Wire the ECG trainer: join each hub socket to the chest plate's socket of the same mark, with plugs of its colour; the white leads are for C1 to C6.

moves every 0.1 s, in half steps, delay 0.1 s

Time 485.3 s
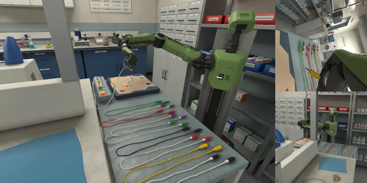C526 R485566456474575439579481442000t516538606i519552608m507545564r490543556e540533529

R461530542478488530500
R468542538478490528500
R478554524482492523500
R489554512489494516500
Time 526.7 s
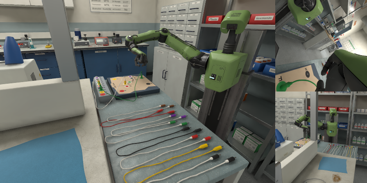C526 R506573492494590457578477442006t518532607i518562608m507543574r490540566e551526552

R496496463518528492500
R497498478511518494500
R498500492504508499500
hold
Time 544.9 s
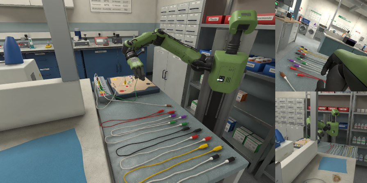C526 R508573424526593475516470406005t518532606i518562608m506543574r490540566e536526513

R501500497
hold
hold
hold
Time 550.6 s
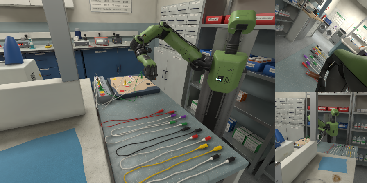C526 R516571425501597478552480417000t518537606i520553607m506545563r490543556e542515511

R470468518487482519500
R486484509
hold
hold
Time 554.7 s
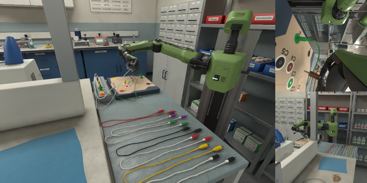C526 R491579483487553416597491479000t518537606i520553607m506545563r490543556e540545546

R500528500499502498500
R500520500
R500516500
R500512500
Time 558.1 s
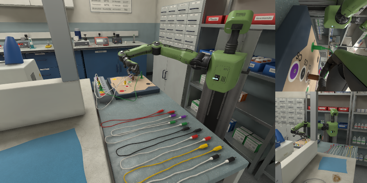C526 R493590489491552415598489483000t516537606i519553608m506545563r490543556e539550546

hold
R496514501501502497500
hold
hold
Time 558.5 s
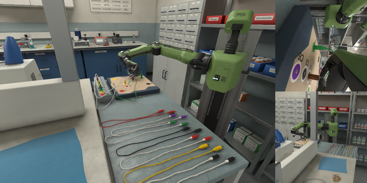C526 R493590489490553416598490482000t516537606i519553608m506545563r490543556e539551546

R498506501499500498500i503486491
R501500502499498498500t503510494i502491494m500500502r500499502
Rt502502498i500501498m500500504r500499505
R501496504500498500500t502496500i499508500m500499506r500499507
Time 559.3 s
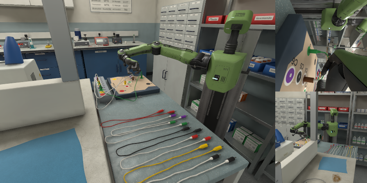C526 R493586493494554416598485484007t518531607i518562608m506544573r490541565e539550546

R506454481527510481500i500499500
R507460468527514481500
R506466460528516482500
R506474454529518484500
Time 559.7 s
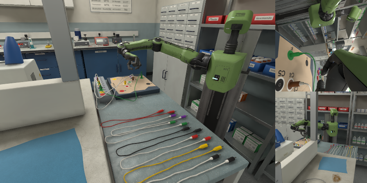C526 R494577489497570429593476472006t518532606i518562608m506544574r490541566e540542543

R505480450529520486500
R507484449527520487500
R507488449526522489500
R505490450526524489500
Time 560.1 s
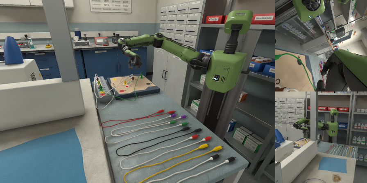C526 R495574479496584446585475454006t518532606i518562608m506544574r490541566e540534539

R504492448524526490500
R505494452523524493500
R505498469513516496500
hold
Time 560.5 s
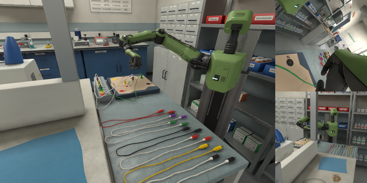C526 R496573470494593463574479436006t518532606i518562608m506544574r490541566e542526533

R500500500
hold
R500500500500500500500 B500500501
B502500509
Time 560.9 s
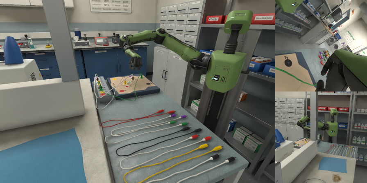C526 R496573469494593463573479435006t518532606i518562608m506544574r490541566e542526533

R500500500 B506500525
B511500544
R500502494 B514501559
R502500493 B515501566
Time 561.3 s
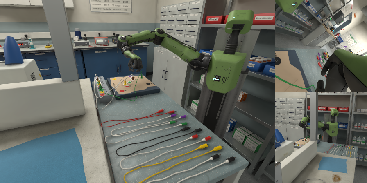C526 R497573454497592462579479442006t518532606i518562608m506544574r490541566e538526524

B516501568
R502498499 B515501562
B513501553
B509500538
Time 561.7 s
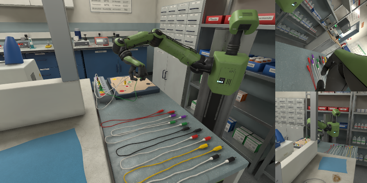C526 R503573418504593463588479458006t518532606i518562608m506544574r490541566e529525495

R501498504 B505500520
R499498504
R497498505
hold
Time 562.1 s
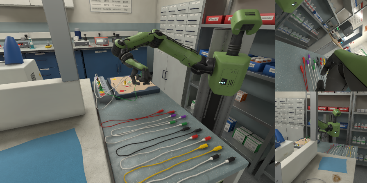C526 R505573409506593463590479463006t518532606i518562608m506544574r490541566e528525483

hold
hold
R513510489511508496500
R524518477520518491500
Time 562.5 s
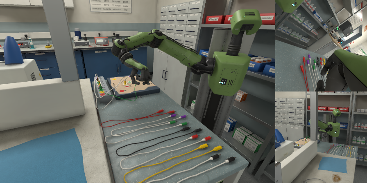C526 R505573409506593463590479462006t518532606i518562608m506544574r490541566e528526484

R531524471524522490500
R531524471524524490500
R529526474525524492500
R527528474523524493500
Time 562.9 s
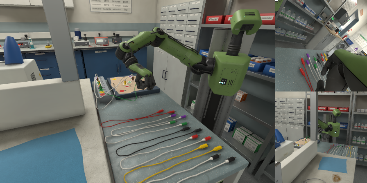C526 R512578404508598479581482444006t518532606i518562608m506544574r490541566e529523481

R527530474523524493500
R528530476521526493500
R526532477521526493500
R524534477522526495500
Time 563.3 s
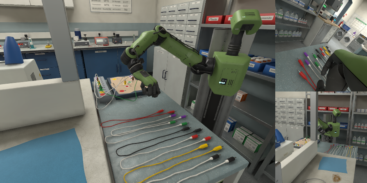C526 R517585400511599494568488428006t518532606i518562608m506544574r490541566e531521476

R521538481522526495500
R520540483519526494500
R515544487515520495500
R510542491510514499500
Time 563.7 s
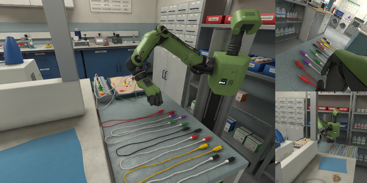C526 R522593396515599507554497416006t518532606i518562608m506544574r490541566e532519470

R505528496
R502510499500502500500
hold
hold
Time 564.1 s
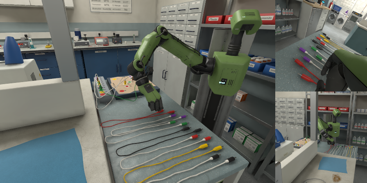C526 R523598396516598509550500413006t518532606i518562608m506544574r490541566e531520468

R508512504501500497500
R518526509503500495500
R518534509503500495500
R513532506
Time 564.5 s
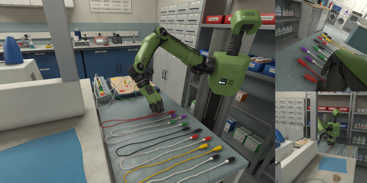C526 R525601397518598510550500413006t518532606i518562608m506544574r490541566e531521468

R508526504
R505520503
R501512502
R500504500
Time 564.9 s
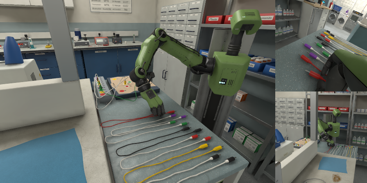C526 R526606398519598510550500413006t518532606i518562607m506544574r490541566e530523468

R500504500
hold
R500504500502500499500i500500501
R499504503
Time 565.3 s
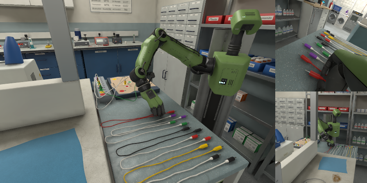C526 R526606398519598510550500413006t518532606i518562607m506544574r490541566e529524468

R497504505501500497500
hold
hold
hold
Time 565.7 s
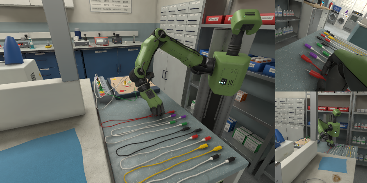C526 R526606398520597511550499413006t518532606i518563608m506544574r490541566e529524468

hold
Ri499499501
R499506503t500505500i500495501
Ri500500501
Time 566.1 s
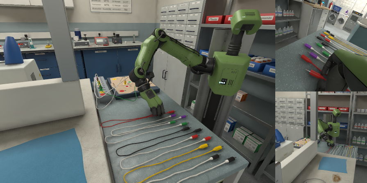C526 R526606398520597511550499413006t518532606i518563608m506544574r490541566e529524468

Ri500501500
Ri500501500
hold
R500506500
Rt500499499i500498500
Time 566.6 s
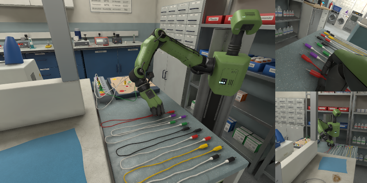C526 R526606398520597510550499413001t518537606i518562607m506544574r490541566e529524469

Rt500497500i500500501
Rt500502501i500498501
Ri500501501
Rt500503500
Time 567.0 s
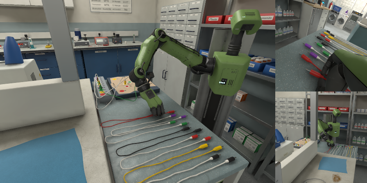C526 R526606398520597510550499413001t518537606i518562607m506544574r490541566e529524469

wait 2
Rt500497500
Rt500502498i500495499m500500498r500500499
Rt501508494i501491496m500500497r500500497
Rt502511493i502488495m500500497
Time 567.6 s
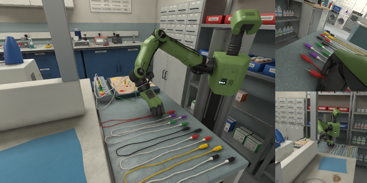C526 R526606398520597511550499413000t518539605i518560606m506544573r490541565e529524468

Rt500495502i500502502m500500502r500500502
Rt501500500i500498501m500500501r500500501
Rt501506497i501493498m500500498r500500498
hold
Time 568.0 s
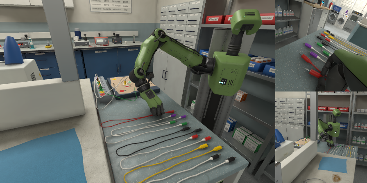C526 R526607398520597511550499413000t518540604i519558605m507544572r490541565e529524468

Ri501494498m500500497r500500497
R498498501t500507497i501493498m500500497r500500497
R496480499499498498500m500500497
R489456499497498499500t501508496i502492497m500500497r500501498
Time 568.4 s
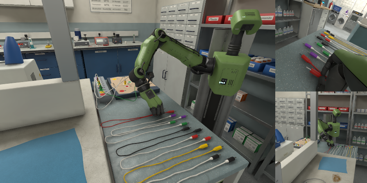C526 R526606398520597511550499413000t518541604i519557606m507544569r490541561e529524468

R477434499490494501500t501510495i502490495m500500497r500501498
R464424499483492506500
R447418498476492510500t501511494i501489494m500501498r500501498
R434416498473494515500t502512493i502488493
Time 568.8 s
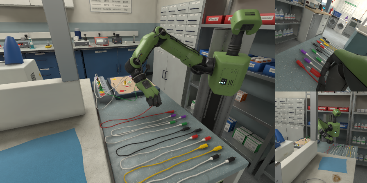C526 R520592398517598503553493416000t518541605i519557607m507544565r490542558e530522472

R428418498473496519500
R424424500474498523500
R418430501475500525500
R415440505475502527500m500500499r499501499
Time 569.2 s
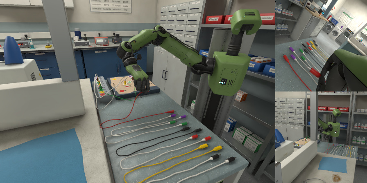C526 R504575397502599483557485419000t518541605i519557607m507545564r490542557e530521477

R410448508478504528500
R408460513478506530500
R405478525476504531500
R402492536476502531500
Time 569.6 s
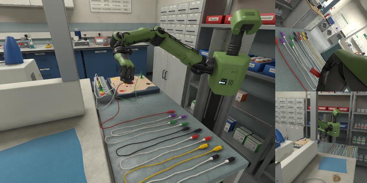C526 R484565399482593467558483420000t518541605i519557607m507545563r489543556e530522479

R404498546478502530500
R405500552479504532500
R409504555481504533500
R411512556484506535500
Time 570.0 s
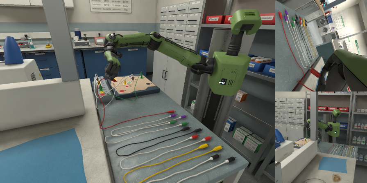C526 R463564409461580454561484422000t518541605i519557607m507545563r489543556e526529485

R417526554488508533500
R429540548491508530500
R456552531494504521500
R480550515495502512500
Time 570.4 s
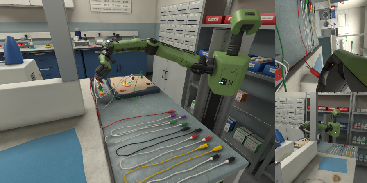C526 R446570420443564449560491420000t518541605i519557607m507545563r489543556e523538490

R494530502
hold
hold
hold
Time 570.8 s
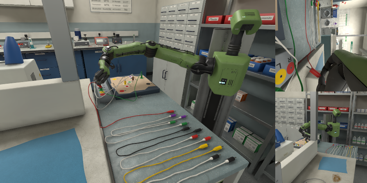C526 R445576421440562449560492420000t518541605i519557607m507545563r489543556e522543493

R500500500
hold
R498508501505500503500
R493526498515498508500
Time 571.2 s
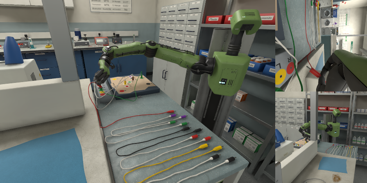C526 R445576421440562449560492420000t518541605i519557607m507545563r489543556e522543493

R492536496518498511500
R494536496
R497528499
R501520502500502500500e497510505
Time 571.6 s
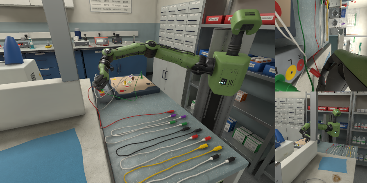C526 R443583420437563454561502421000t518541605i519557607m507545563r489543556e522542490

R500512500
R502508499
R503514501
R500508500
